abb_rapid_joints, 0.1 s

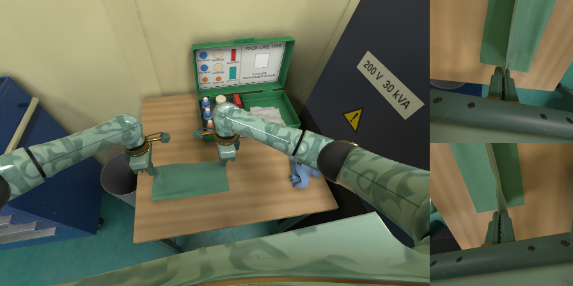R joints 43 19 -61 78 86 -109 -4, 421 -108 74, -14 5 -99, 99 -6 -15, 2. L joints 59 26 -87 76 97 -89 -15, 436 142 73, -14 -4 -99, -99 4 14, 2. Torso joints 442. Base. Head -11 56. Camera 105 -14 687, 55 -11 -83, -20 -98 0
T_ROB_R: MoveAbsJ [42.9,18.8,-61.2,77.9,86.3,-109.2,-3.5], vmax, fine, tool0;
T_ROB_R: g_MoveTo 1.9;
T_ROB_L: MoveAbsJ [59.2,26.1,-86.6,76.0,96.9,-89.1,-14.8], vmax, fine, tool0;
T_ROB_L: g_MoveTo 1.9;
Set_torso [442.1];
Set_base [0.0,0.0,0.0];
Set_head [-11.4,56.2];

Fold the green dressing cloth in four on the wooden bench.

T_ROB_R: MoveAbsJ [42.9,21.0,-61.9,84.3,87.0,-111.5,1.1], vmax, fine, tool0;
T_ROB_R: g_MoveTo 4.4;
T_ROB_L: MoveAbsJ [60.0,29.2,-86.8,83.2,95.7,-89.5,-10.9], vmax, fine, tool0;
T_ROB_L: g_MoveTo 4.4;
Set_head [-11.3,56.2];
